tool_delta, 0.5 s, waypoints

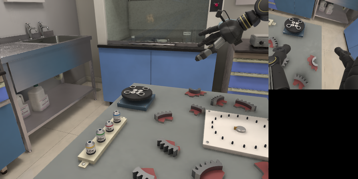R 297 179 861, -70 61 37, 32 -19 93, 129, tips 0 -78 176, 30 125 157, 0 74 178, -30 125 157. Camera 428, -1 39 92, 100 3 0

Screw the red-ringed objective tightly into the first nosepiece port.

R541441556504486460468t500513499i500500500m500480500r500500500
